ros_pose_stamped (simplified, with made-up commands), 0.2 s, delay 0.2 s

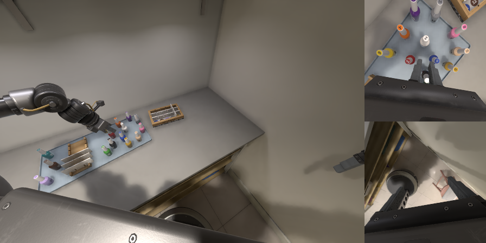R 364 -518 229, 0 0 -100, 0 -100 0, 110. L 464 460 104, 33 -11 -94, -34 -94 0, 18. Base. Head 10 48. Camera 128 14 619, 66 12 -74, 17 -98 0
right_pose: {position: {x: 0.3642, y: -0.5181, z: 0.2288}, orientation: {x: 1.000, y: -0.001, z: 0.000, w: 0.000}}
right_gripper: {position: 0.1100}
left_pose: {position: {x: 0.4644, y: 0.4604, z: 0.1039}, orientation: {x: 0.970, y: -0.168, z: 0.174, w: 0.028}}
left_gripper: {position: 0.0179}
base: {forward: 0.0000, left: 0.0000, turn_left: 0.000}
head: {pan: 0.175, tilt: 0.833}

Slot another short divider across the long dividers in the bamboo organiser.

right_pose: {position: {x: 0.3644, y: -0.5186, z: 0.2285}, orientation: {x: 1.000, y: -0.001, z: 0.000, w: 0.001}}
left_pose: {position: {x: 0.3928, y: 0.5332, z: 0.1048}, orientation: {x: 0.944, y: -0.281, z: 0.167, w: 0.050}}
base: {forward: 0.0001, left: 0.0000, turn_left: 0.000}
head: {pan: 0.174, tilt: 0.833}
